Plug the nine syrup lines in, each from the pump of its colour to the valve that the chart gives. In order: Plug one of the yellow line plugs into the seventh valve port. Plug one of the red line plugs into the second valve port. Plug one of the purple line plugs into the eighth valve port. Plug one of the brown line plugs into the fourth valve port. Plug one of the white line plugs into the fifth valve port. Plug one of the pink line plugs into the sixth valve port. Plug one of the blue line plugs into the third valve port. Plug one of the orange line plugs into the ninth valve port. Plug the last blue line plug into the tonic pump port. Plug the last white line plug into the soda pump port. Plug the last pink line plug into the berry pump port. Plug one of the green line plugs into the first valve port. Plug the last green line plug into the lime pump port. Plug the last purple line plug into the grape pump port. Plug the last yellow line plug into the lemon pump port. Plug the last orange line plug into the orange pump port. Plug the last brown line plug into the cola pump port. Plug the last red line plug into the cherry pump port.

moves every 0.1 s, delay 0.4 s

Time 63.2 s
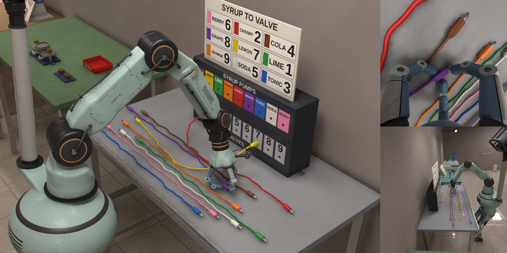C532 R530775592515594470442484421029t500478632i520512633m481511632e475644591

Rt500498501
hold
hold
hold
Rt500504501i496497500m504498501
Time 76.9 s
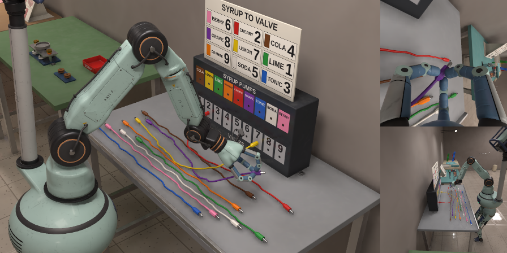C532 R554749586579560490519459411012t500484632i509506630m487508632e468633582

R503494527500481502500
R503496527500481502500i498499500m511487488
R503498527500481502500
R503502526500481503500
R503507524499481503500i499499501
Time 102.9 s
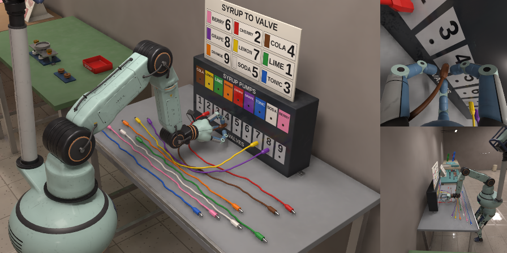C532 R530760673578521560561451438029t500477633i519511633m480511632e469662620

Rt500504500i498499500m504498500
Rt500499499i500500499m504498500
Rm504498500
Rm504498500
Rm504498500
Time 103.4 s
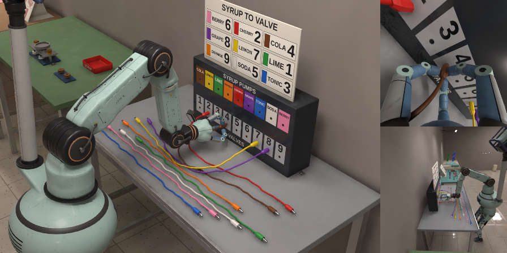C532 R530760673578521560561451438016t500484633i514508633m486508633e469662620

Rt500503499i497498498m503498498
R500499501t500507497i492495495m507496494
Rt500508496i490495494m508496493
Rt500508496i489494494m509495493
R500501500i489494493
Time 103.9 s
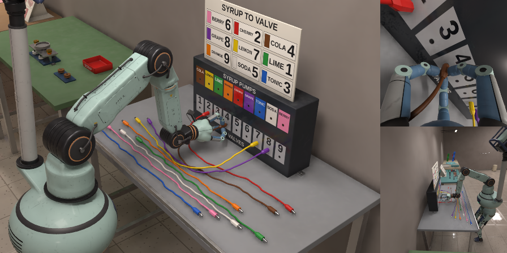C532 R530760672578521560561451438014t500483632i515508632m491505633e469662620

hold
Ri489493493
Rt500508495i487492492m510494492
Rt500509494i486492490m512493490
R501501501t500510493i485491489m513492489
R502501502
R503501502t500510494
R504501503
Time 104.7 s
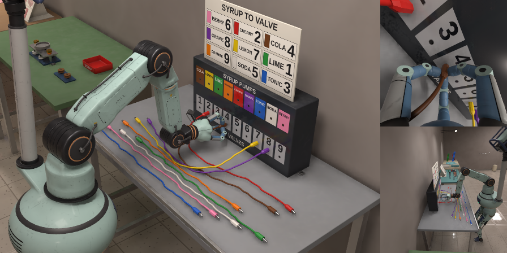C532 R530759673578520560561451438011t500486632i514509632m492505632e469662620

R505501504
R506501505
R507501505
R508501506
R508501507
R508501507
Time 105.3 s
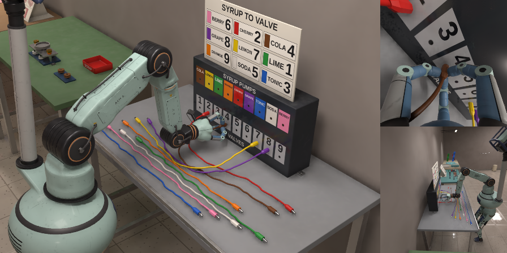C532 R531759673578520560561451438011t500486631i514508632m491505631e469662620

hold
R507501506
hold
hold
R502501502t500508495i487492492m511494492
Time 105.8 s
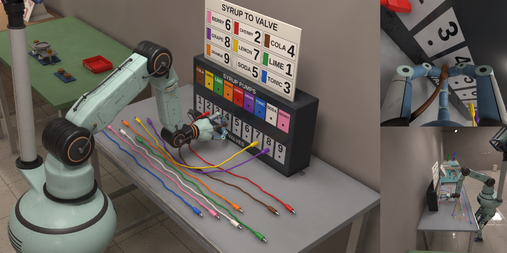C532 R532759674578520560561451438011t500486631i514509631m491505631e469663620

R499501500t500501498i494496497m502499497
R499500499t500494500i502501500m493504500
Rt500491502i505503501m489506501
R498496499t500492502i506503501m489507502
R496490498m493504502
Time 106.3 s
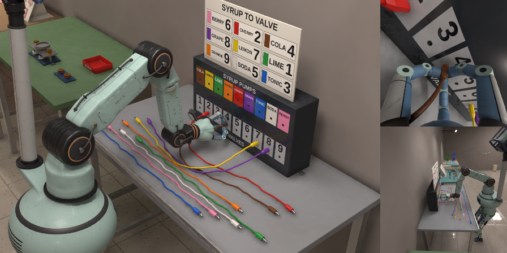C532 R532759674578520560561451438012t500486631i514509632m491505631e469662620

R493485495t500499500m498501501
R490480492
R485477488
R482477483500501500500
R489482474498506503500
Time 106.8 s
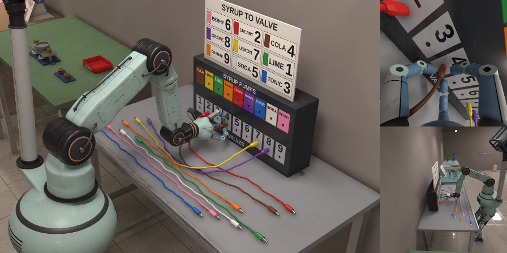C532 R530756672577521560561451438031t500476633i520512633m480512633e468658618

R498488465496512506500
R503493460496516508500
R503496460496516508500
R503498459496517508500
R504499458496517508500
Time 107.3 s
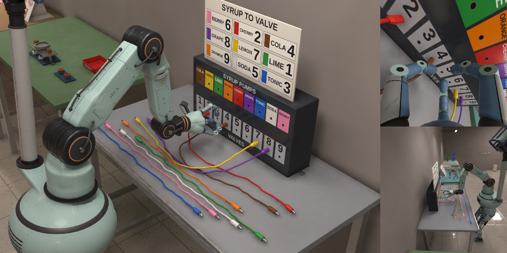C532 R524746660581526552558452434030t500477633i520512633m481511633e461644612

R504499459497517509500
R504499459498516509500
R504500459498516509500
R504500459499517509500
R504499459499517509500
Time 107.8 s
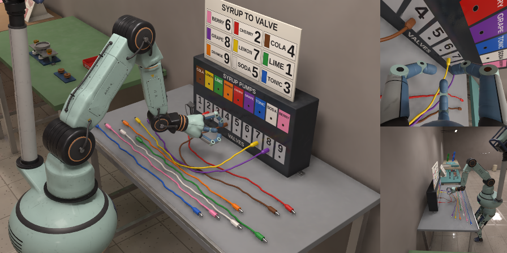C532 R526745637588541524543455422030t500477633i520512633m481511633e456635605

R504499459499516509500
R504501459500517510500
R505502459501517509500
R505503460502516509500
R505504459502516509500
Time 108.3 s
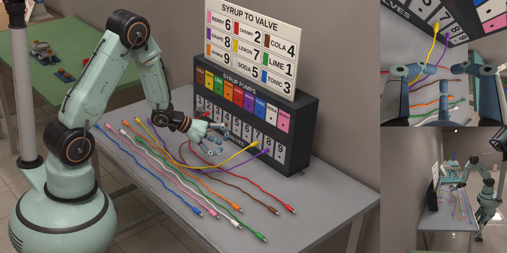C532 R528745614583556498526458413030t500477633i520512633m481511633e453628596

R505504459502516509500
R505504460503516508500
R505504460503516508500
R505505458504516508500
R505505458504516508500
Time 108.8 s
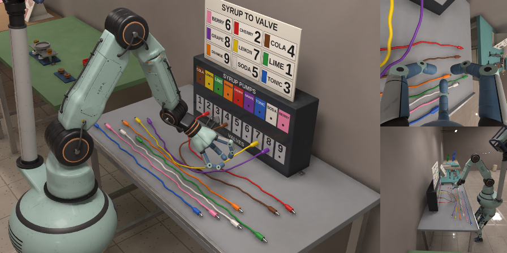C532 R530747590568569476504464407030t500477633i520512633m481511633e454625587

R505505458504516507500
R505505458505516507500
R506505458506516507500
R506506461506515506500
R504509464506515505500
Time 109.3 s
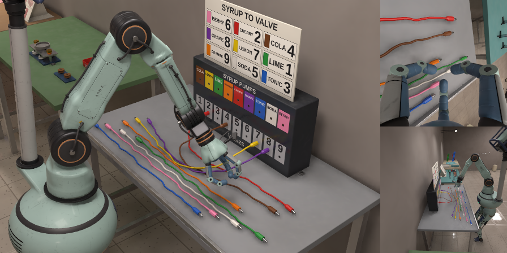C532 R532750567548580465481470406030t500477633i520512633m481511633e459625578

R503516472504511504500
R502522481502507503500
R501520491501503501500
R501515497
R499512499
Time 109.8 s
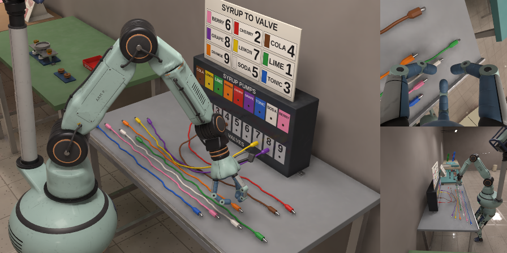C532 R534755547529588463459477412030t500477633i520512633m481511633e466629569

R500509499
R500505500
hold
hold
hold
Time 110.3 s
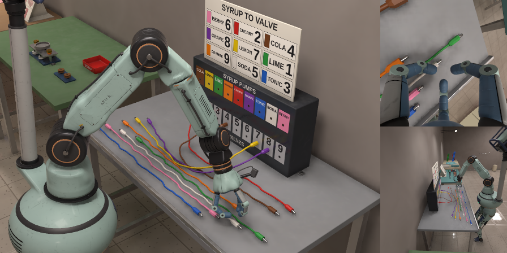C532 R534764544527589463457477413030t500477633i520512633m481511633e472633568

R503508500
R505516500
R505517500
R503513500500499500500
R500511499
R497509498
